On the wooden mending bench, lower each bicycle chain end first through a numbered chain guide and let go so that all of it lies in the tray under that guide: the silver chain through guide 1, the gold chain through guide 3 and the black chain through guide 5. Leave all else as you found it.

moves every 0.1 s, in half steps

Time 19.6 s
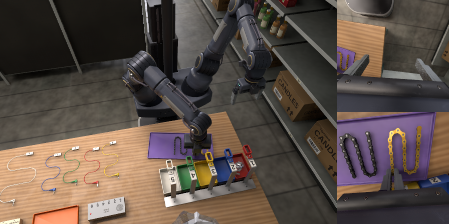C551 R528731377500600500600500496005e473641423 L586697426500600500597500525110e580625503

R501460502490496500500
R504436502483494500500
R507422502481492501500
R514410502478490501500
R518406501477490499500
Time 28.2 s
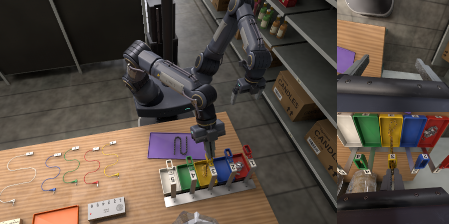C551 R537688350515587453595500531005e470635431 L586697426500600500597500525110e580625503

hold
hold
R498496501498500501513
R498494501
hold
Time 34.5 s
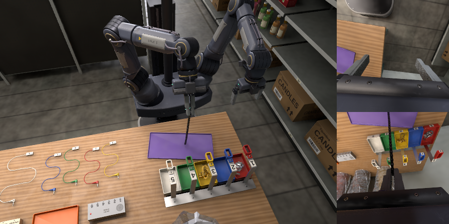C551 R518662378507583445599500512005e450623454 L586697426500600500597500525110e580625503

R500478503494498499500
R498482501
R498490501498500501500
R498498501498500501500
hold
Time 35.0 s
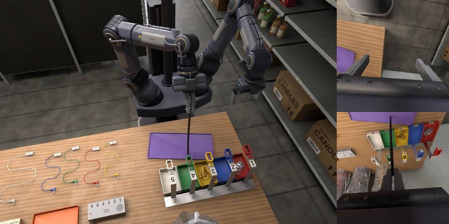C551 R519659378507582443599500513005e450623455 L586697426500600500597500525110e580625503

hold
hold
R500498503
hold
hold
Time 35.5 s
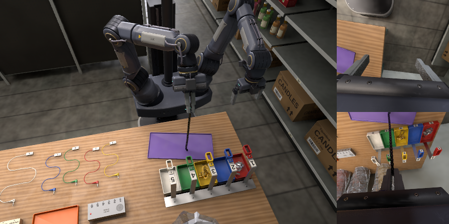C551 R519659379507582443599500513005e450623455 L586697426500600500597500525110e580625503

hold
hold
hold
hold
R495476496494498499500
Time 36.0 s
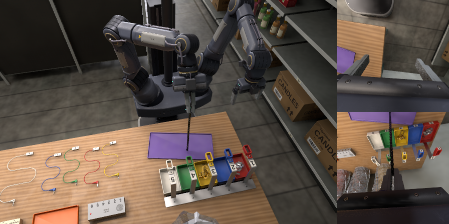C551 R519658378507581442599500513005e450623455 L586697426500600500597500525110e580625503

R491450492488498497500
R488428487482496496500
R486414481480496497500
R481408471478496497500
R478406464475496496500
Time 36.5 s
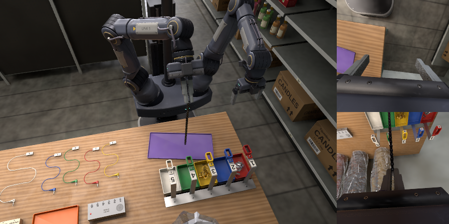C551 R515637372512570430599499517005e448622456 L586697426500600500597500526110e580625503

R473408453475496496500
R468410447476494495500
R464420442476494495500
R464432442478494497500
R467450442480494497500
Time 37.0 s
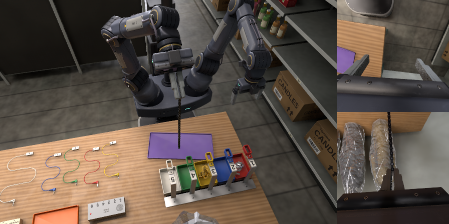C551 R507616357519554418597500522005e448623454 L586697426500600500597500525110e580625503

R470466445485494496500
R471480451488494497500
R475492459490494497500
R480498470490496497500
R483498477492496499500
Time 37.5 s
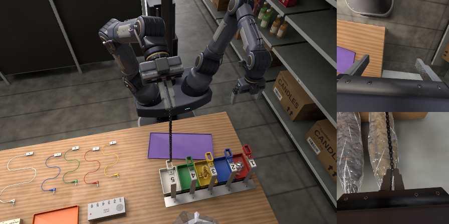C551 R501613345524545414596500527005e446624451 L586697426500600500597500525110e580625503

R486498485493496498500
R493498490
R495498496497498500500
hold
R500498503
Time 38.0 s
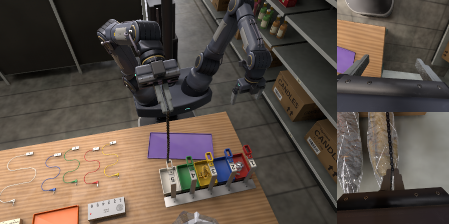C551 R499613343527542413596500529005e444624451 L586697426500600500597500526110e580625503

hold
hold
hold
hold
hold
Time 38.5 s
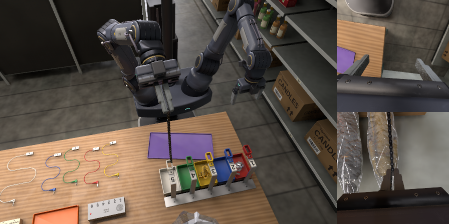C551 R500613343527542413596500529005e444624451 L586697426500600500597500525110e580625503

hold
hold
hold
R500514503
R500530503
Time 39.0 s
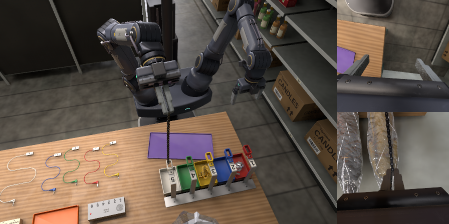C551 R500615343527542413596500529005e444624451 L586697426500600500597500525110e580625503

R498544501506502501500
R498556501512502503500
R498574501519502506500
R500586503522502506500
R500596503525502507500
